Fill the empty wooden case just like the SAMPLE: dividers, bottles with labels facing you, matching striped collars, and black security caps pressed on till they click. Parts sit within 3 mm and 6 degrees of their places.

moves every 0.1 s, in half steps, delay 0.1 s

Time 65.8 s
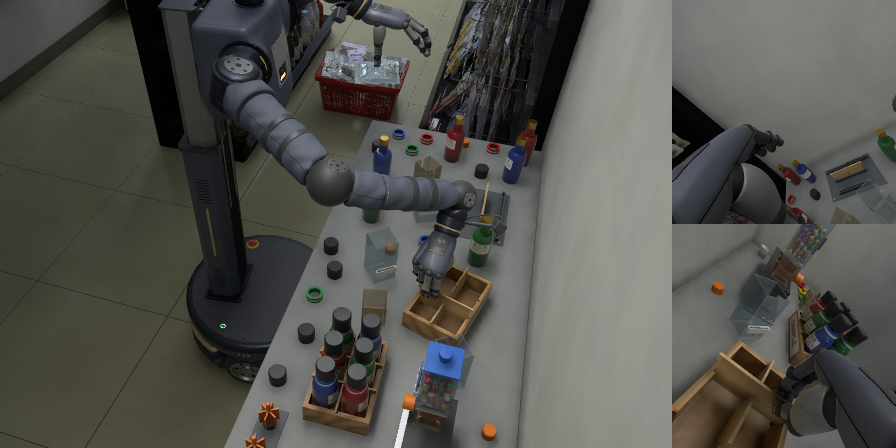C545 R559762463495599490450489414000t516541623i524554625m506553625r490543556l478542551e500690474 L541672565534594496407534512096t515512623i521394624m504394625r487393622l472396602e531624645

R500524500e507504508
R500514500t503538478i495478488m498480488
R500506500t500514495i498492497m500493497
R499504502t500499500i500501500m500501500
Rt500498500i500502500m499502500
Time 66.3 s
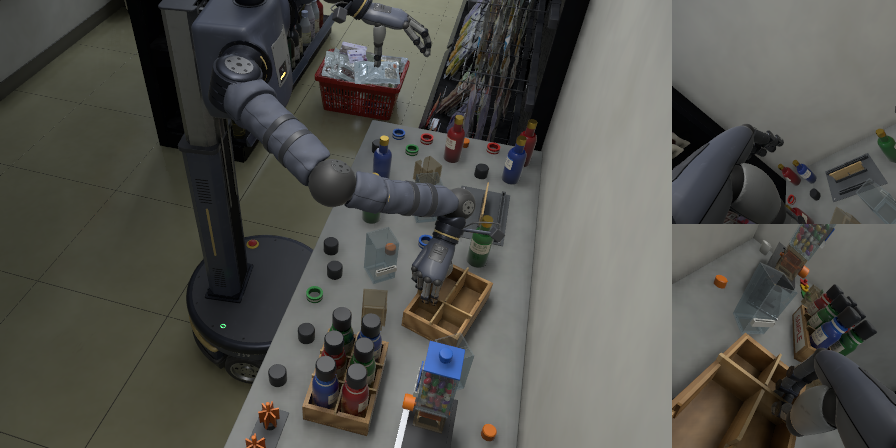C545 R559766463495599490450489414000t516540624i523554625m507553625r490543556l478542551e501692475 L541672565534594496407534512096t515512623i521394624m504394625r487393622l472396602e531623644

Rt500498500i500503500m499503500
Rt500497500i500504500m500504500
Rt500491500i500508500m500509500r500498504l500498503
Rt499493500i500506500m500507500r500499503l500499503
Rr500498507l501498505
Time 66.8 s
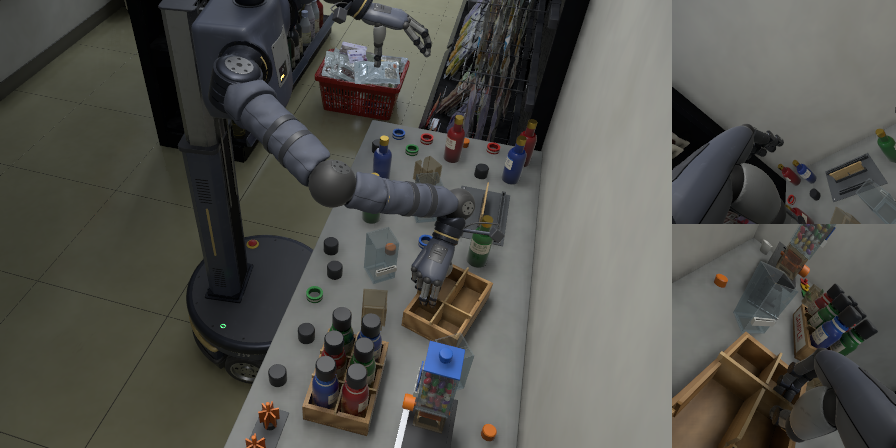C545 R559767463495599490450489414014t516533624i523562625m506561625r490542558l478541552e501692475 L541672565534594496407534512096t515512623i521394624m504394625r487393622l472396602e531623644

R500496500r500500504l501499503
R500480500r500500504l500500502
R500458503500498500500t500498501i500502500m500502500r500500502l500500502
R501436523499488502500r500500502
R500424547500476503500t500498500r500500502l500500502
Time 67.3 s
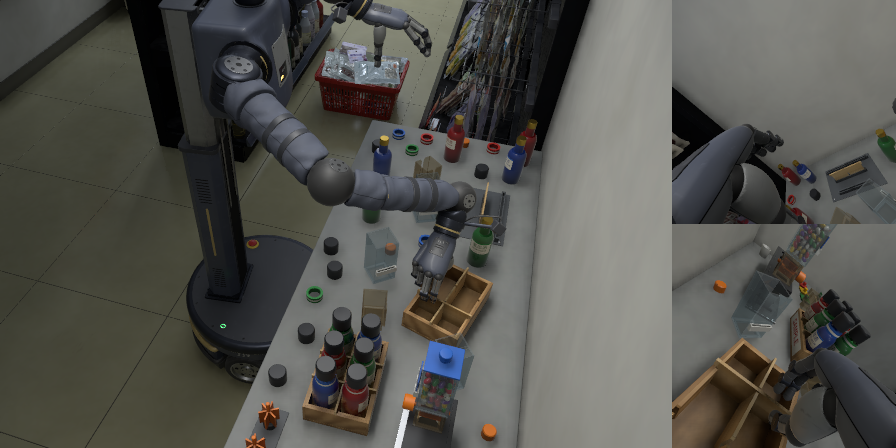C545 R560761464495599490452489413020t515529624i523564625m506565626r490541564l478540557e501690474 L541672565534594496407534512096t515512623i521394624m504394625r487393622l472396602e531623644

R505426578500460503500
R510438604500444503500r500499501e506468499
R520454619502436504500e519470511
R530466621504432505500l501499501e527474520
R540478621504428505500e535484530
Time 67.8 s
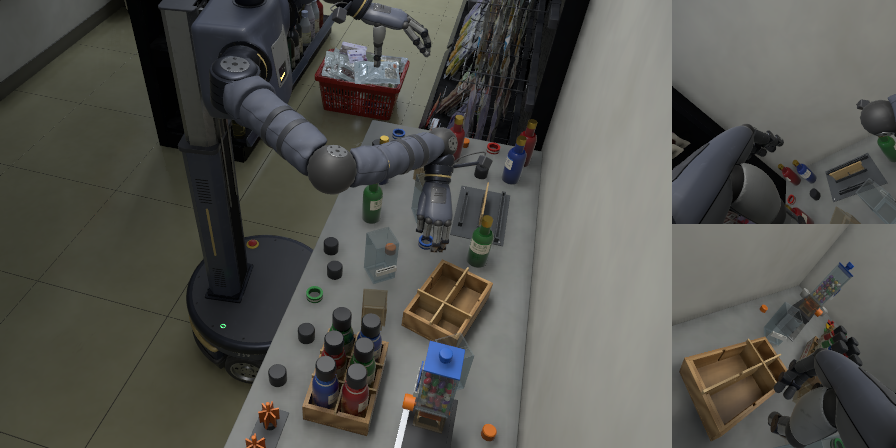C545 R563744490498599489498489401023t515528624i523565625m506565626r490540566l478540559e501682473 L541672565534594496407534512096t515512623i521394624m504394625r487393622l472396602e531624644

R550488618505426504500e534488532
R561498614508426503500e534490535
R568506607508426503500e533498536
R580514598506426502500e532502538
R587524591506428502500e530506540
